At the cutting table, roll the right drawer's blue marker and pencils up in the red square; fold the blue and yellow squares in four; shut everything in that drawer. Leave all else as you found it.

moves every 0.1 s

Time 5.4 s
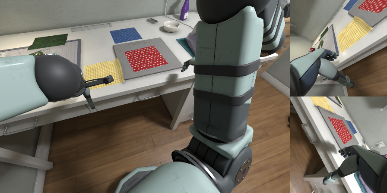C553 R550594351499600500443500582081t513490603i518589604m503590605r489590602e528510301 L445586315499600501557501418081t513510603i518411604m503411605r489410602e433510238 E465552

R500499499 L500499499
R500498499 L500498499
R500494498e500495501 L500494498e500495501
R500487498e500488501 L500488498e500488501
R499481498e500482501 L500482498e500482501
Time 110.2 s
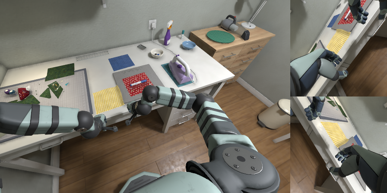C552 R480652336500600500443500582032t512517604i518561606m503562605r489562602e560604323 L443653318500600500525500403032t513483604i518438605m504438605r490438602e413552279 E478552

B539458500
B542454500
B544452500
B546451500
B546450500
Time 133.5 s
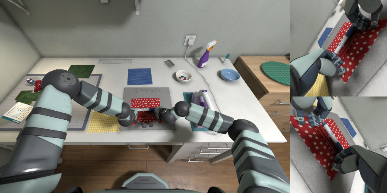C552 R516667337499600500478500597010t513528604i517551605m504551605r489552602e586606289 L482667336500600501488501401012t513473605i517449605m504449605r490448602e439563307 E500552

Rm499501500
Ri500502501 L499501499
R500501499t500498501m499502501
Rm500502501
Rt500498501i501503501 Lt500499500
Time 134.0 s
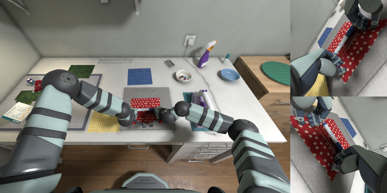C552 R516667337499600500478500597011t513527604i517550605m503551605r489552602e586606289 L482667336500600501488501401012t513473605i517449605m504449605r490448602e438563307 E500552

hold
R500502498500500499500 Li500499500
R500501497 L500501497
R499501495i500503500 L500501496
R499501493m500501500 L499501494
R500501491 L499501492
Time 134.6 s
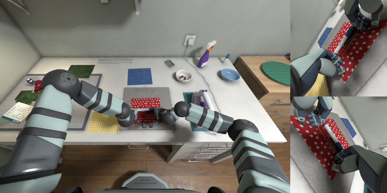C552 R516667336500600500478500598013t513527605i518553605m503553606r489552602e586606289 L482667335500600501488501401012t513472604i517447605m504449605r490448602e439562306 E500552

R500501490 L499501491i501501500
R500501490t499498500m500499500 L500501490t500501500
R500501490i500499500 L500501490i500503499
R500501490i500498500 L500501491i500503499
R500501490 L499501491i500503499
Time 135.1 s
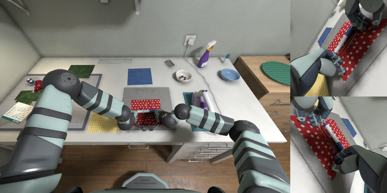C552 R516667332500600500478500597014t512526605i518553605m503553606r489552602e587606288 L482667331500600501488501401011t513472604i518448605m504449605r490448602e439562307 E500552

R500501490t500499500m501498499 L499501491
R500501490i499499500 L499501491i500502500
R500501490 L500500491
R500501490t501500500 L500501491i499500500
R500502490t501501500i500498500m499500501 L500501492t500502500
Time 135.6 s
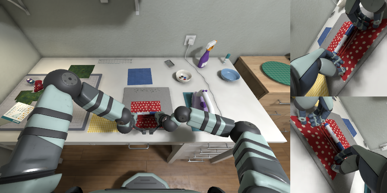C552 R516667328500600500478499598014t512526604i517553606m504551605r489552602e588607287 L482667328500600501488501401010t513472604i518449605m504448605r490448602e440563307 E500552

R500502490 L499501491t500502500i499499500
R500501490 L499501491t500503501
R500502490t500501500i500496499 L500501492
R500502492 L500501493t500501500r500501500
R500501493 L500501494t501495499i500504499m500502500r500505500
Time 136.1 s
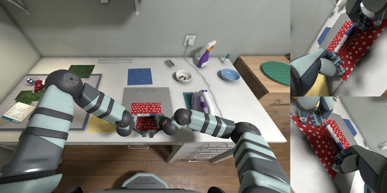C552 R516667324500600501478499598012t513527604i517552606m503551606r489552602e588607287 L482667325500600501488501401012t513472604i517448605m504448605r490448602e440563307 E500552

R500501494i501497499 L500501495t501491497i500506498m500503499r500506500
hold
Rm500500499 Lt500495498i500503499
Ri500501500 Lt499507502i501496502m500498501r500495500
Ri500502500 Lm500497502
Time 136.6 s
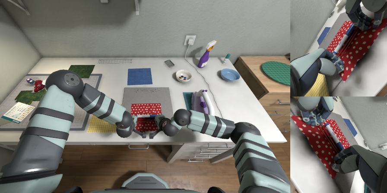C552 R516667323500600500478500598010t513528604i518549605m503551605r489552602e588607287 L482667324500600501488501401000t513464602i517453604m504451604r490454602e441563307 E500552

hold
Li500496501m500497501
Rt500498501i499502501m500500501 Li500496501m500497501
Li500496501
R499501497t500497501 L499500499t500502501i500496501
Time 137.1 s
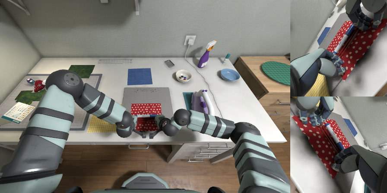C552 R516667323500600500478500598010t513528604i517551605m503551605r489552602e588608287 L482667324500600501488501401009t512472604i518450605m504449605r490448602e441563307 E500552

R500501495 L499500498m499497501
R500501494t500497500 L499501498i500496501
R500501494 L500501497
R499501494 L499501497m500498501
R499501495t500501500 L499500497m500499501
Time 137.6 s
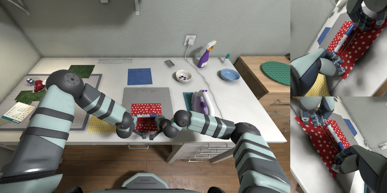C552 R516667322500600500478499598015t512526605i517554606m503551606r489552602e588608287 L482667323500600501488501401012t512472605i517448606m503447605r490448602e441563307 E500552

Ri501497499
R500501497 Lm500501500
Ri501497499 Li500501500
Ri500497500
Ri500498500m500501500r500501500 Lr500499500
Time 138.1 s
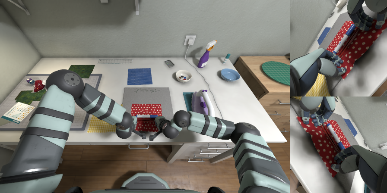C552 R516667321500600500478500598012t512527605i518552605m503552606r489552602e588608286 L482667323500600501488501401014t512473605i517447606m503446606r490448602e441563307 E500552

R500497498500500500500t500499500i500499500m500502500 L499497498500501500500t500501500i500500499
R500493498501500500500t500500499i500499499m500501500 L499493498501501500500t500500499i500501499m501502500
R498491498504499501500t500498500i500502500m500502500r500502500 L500491498504502499500t500502499i500499499m501499499r500498500
R497493497507497502500t500499500i500501500m501500500r500501500 L502493497506504499500t501500500i501500500m500500499r500499500
R497495496509497502500t500496500i500505500m500503499r500504500 L503495495508506498500t500504500i500497500m500497499r500497500
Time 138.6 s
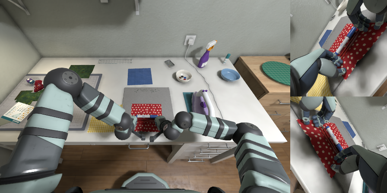C552 R516664320498600506476494597015t512526604i518552605m503553606r489554602e590607285 L482664322501600505484505401015t512474604i518447605m504447605r490446602e441561306 E500552

R496495496510497502500t500499500i500502500m500501500r500501500 L504496494509507498500t500501500i500499500m500499500r500499500
R494496495510497503500t500497500i500504500m500503500r500503500e512477503 L503497493509506498500t500504500i500496500m500496500r500496500
R494497496508497503500t500497500i500504500m500503500r500503500e504468514 L503498493507505498500
R495497496508497503500t500499500i500501500m500501500r500501500e493464522 L502499493507505498500t500501500i500499500m500499500r500499500
R494498495507498503500t500497500i500502500m500503500r500502500e478463529 L501500494507505498500t500502500i500498500m500498500r500498500
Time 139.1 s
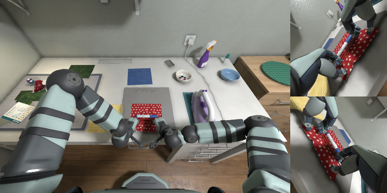C552 R513663319494598519472480594022t512522604i518557605m503557605r489557602e593595289 L483663320505598518475519405022t512478604i518443605m504443605r490443602e442563307 E500552

R498500494507499503500m500502500 L501500494506503498500t500502500
R498501493506499503500e441464538 L500499495506502498500
R502502494506500502500e424470533 L500500494506502499500e515502499
R502505491505501501500e408481523 L500500495506502499500e511504500
R502503493505501501500e400489509 L500501494505501498500e505506501
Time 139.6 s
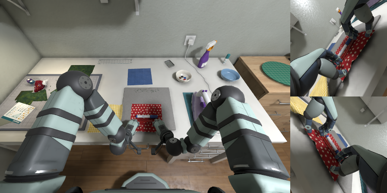C552 R513664316490595530471468590026t512520604i518558605m503559605r489559602e559577306 L484663318510595530470531410025t512480604i518442605m504442605r490441602e447564307 E500552

R499499496504500501500e410491496 L499500495504500498500e505506502
R498499495504500502500e432488489 L499500495504500499500e505508501
R501500494504501502500e449486486 L501500495504500499500e506509501
R504501494505501501500e473486491 L501501495505500499500e506510501
R503501494505501501500e498487499 L501502495505500498500e507511500
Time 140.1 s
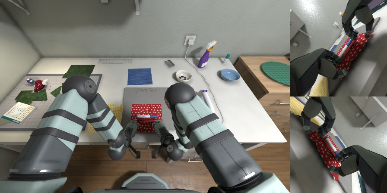C552 R514664316488591539472460587026t512520604i518558605m503559605r489559602e524571302 L484663316512592537471539413025t512480604i518442605m504442605r490441602e450569307 E500552

R502501495505500502500e507492502 L500502495506500498500e507512500
R502501496505500502500e502501501 L500502495506500498500e506513500
R502503495506500502500e497510499 L500503494506500498500e507514499
R501505495507500502500e499516500 L500505494508500498500e510518499
R500506496507500502500 L500506496509499497500
